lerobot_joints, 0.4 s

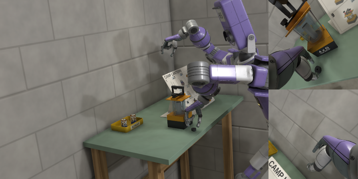R joints 114 79 -36 119 -115 98 -136, 465 -394 381, 32 -11 -94, 89 -30 34, 28, tips 16 17 124, 15 77 126, 6 44 74, -10 40 66. L joints 132 14 -118 134 46 -83 108, 384 -9 36, 6 17 -98, -95 31 0, 21, tips 15 -22 124, 15 -72 125, 6 -44 74, -10 -40 66. Torso joints 388. Base. Camera 588 1597 643, 5 -97 -23, -99 -3 -11
{"right_j1.pos": 113.7, "right_j2.pos": 78.9, "right_j3.pos": -35.6, "right_j4.pos": 118.6, "right_j5.pos": -114.6, "right_j6.pos": 97.9, "right_j7.pos": -135.7, "right_grip.pos": 29, "right_thumb_x.pos": 15.5, "right_thumb_y.pos": 17.1, "right_thumb_z.pos": 124.4, "right_index_x.pos": 15.3, "right_index_y.pos": 76.8, "right_index_z.pos": 125.8, "right_middle_x.pos": 6.4, "right_middle_y.pos": 43.7, "right_middle_z.pos": 74.3, "right_ring_x.pos": -9.8, "right_ring_y.pos": 40.0, "right_ring_z.pos": 66.0, "left_j1.pos": 131.9, "left_j2.pos": 13.7, "left_j3.pos": -118.4, "left_j4.pos": 134.0, "left_j5.pos": 46.2, "left_j6.pos": -83.1, "left_j7.pos": 108.2, "left_grip.pos": 22, "left_thumb_x.pos": 15.1, "left_thumb_y.pos": -21.8, "left_thumb_z.pos": 124.2, "left_index_x.pos": 15.3, "left_index_y.pos": -72.0, "left_index_z.pos": 125.1, "left_middle_x.pos": 6.1, "left_middle_y.pos": -43.6, "left_middle_z.pos": 73.9, "left_ring_x.pos": -9.8, "left_ring_y.pos": -39.9, "left_ring_z.pos": 65.8, "t1.pos": 388.5, "forward.pos": 0.0, "left.pos": 0.0, "turn_left.pos": 0.0}

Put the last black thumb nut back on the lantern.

{"right_j1.pos": 113.7, "right_j2.pos": 78.9, "right_j3.pos": -35.6, "right_j4.pos": 118.7, "right_j5.pos": -114.6, "right_j6.pos": 97.9, "right_j7.pos": -135.7, "right_grip.pos": 29, "right_thumb_x.pos": 15.6, "right_thumb_y.pos": 16.9, "right_thumb_z.pos": 124.4, "right_index_x.pos": 15.3, "right_index_y.pos": 76.9, "right_index_z.pos": 125.8, "right_middle_x.pos": 6.5, "right_middle_y.pos": 43.7, "right_middle_z.pos": 74.4, "right_ring_x.pos": -9.8, "right_ring_y.pos": 40.1, "right_ring_z.pos": 65.5, "left_j1.pos": 128.9, "left_j2.pos": 12.9, "left_j3.pos": -120.5, "left_j4.pos": 133.1, "left_j5.pos": 42.6, "left_j6.pos": -83.5, "left_j7.pos": 109.3, "left_grip.pos": 22, "left_thumb_x.pos": 15.2, "left_thumb_y.pos": -21.6, "left_thumb_z.pos": 124.2, "left_index_x.pos": 15.2, "left_index_y.pos": -72.0, "left_index_z.pos": 125.1, "left_middle_x.pos": 5.8, "left_middle_y.pos": -43.7, "left_middle_z.pos": 73.4, "left_ring_x.pos": -9.8, "left_ring_y.pos": -39.9, "left_ring_z.pos": 65.9, "t1.pos": 388.5, "forward.pos": 0.0, "left.pos": 0.0, "turn_left.pos": 0.0}
